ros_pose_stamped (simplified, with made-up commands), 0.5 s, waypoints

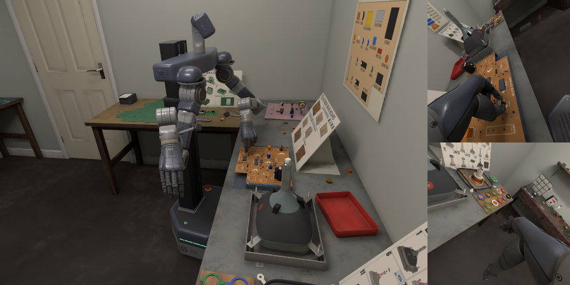R 201 -602 918, 0 0 -100, 50 -86 0, 96, tips 15 -12 123, 21 106 124, 4 106 125, -13 107 122, -28 104 102. L 294 -83 794, 0 -1 -100, -44 90 -1, 2, tips 15 -35 124, 16 -58 125, 7 -45 63, -10 -42 56, -22 -42 51. Base. Camera 607 -1210 1443, -36 81 -46, 93 37 -6
right_pose: {position: {x: 0.2007, y: -0.6020, z: 0.9183}, orientation: {x: -0.966, y: -0.260, z: -0.001, w: 0.001}}
right_gripper: {position: 0.0960}
right_thumb: {thumb_x: 0.0150, thumb_y: -0.0120, thumb_z: 0.1231}
right_index: {index_x: 0.0211, index_y: 0.1056, index_z: 0.1242}
right_middle: {middle_x: 0.0040, middle_y: 0.1063, middle_z: 0.1253}
right_ring: {ring_x: -0.0125, ring_y: 0.1067, ring_z: 0.1216}
right_little: {little_x: -0.0281, little_y: 0.1044, little_z: 0.1022}
left_pose: {position: {x: 0.2939, y: -0.0831, z: 0.7940}, orientation: {x: 0.227, y: -0.974, z: 0.005, w: 0.001}}
left_gripper: {position: 0.0015}
left_thumb: {thumb_x: 0.0151, thumb_y: -0.0353, thumb_z: 0.1242}
left_index: {index_x: 0.0158, index_y: -0.0581, index_z: 0.1253}
left_middle: {middle_x: 0.0067, middle_y: -0.0455, middle_z: 0.0630}
left_ring: {ring_x: -0.0100, ring_y: -0.0425, ring_z: 0.0562}
left_little: {little_x: -0.0218, little_y: -0.0416, little_z: 0.0509}
base: {forward: 0.0000, left: 0.0000, turn_left: 0.000}

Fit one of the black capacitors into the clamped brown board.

right_pose: {position: {x: 0.2008, y: -0.6020, z: 0.9184}, orientation: {x: -0.966, y: -0.260, z: -0.001, w: 0.000}}
left_pose: {position: {x: 0.2939, y: -0.0828, z: 0.7885}, orientation: {x: 0.227, y: -0.974, z: 0.004, w: 0.001}}
left_gripper: {position: 0.0000}
left_thumb: {thumb_x: 0.0186, thumb_y: -0.0569, thumb_z: 0.1150}
left_index: {index_x: 0.0198, index_y: -0.0370, index_z: 0.1162}
left_middle: {middle_x: 0.0067, middle_y: -0.0455, middle_z: 0.0628}
left_ring: {ring_x: -0.0105, ring_y: -0.0420, ring_z: 0.0567}
left_little: {little_x: -0.0214, little_y: -0.0416, little_z: 0.0508}
base: {forward: -0.0001, left: -0.0002, turn_left: 0.000}
